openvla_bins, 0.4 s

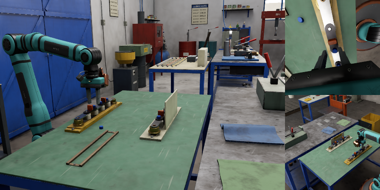R -244 32 1314, 2 97 24, -95 -5 30, 37. Base. Camera 429, -2 -97 -24

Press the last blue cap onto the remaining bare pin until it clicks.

150 139 69 128 128 128 85 128 128 128
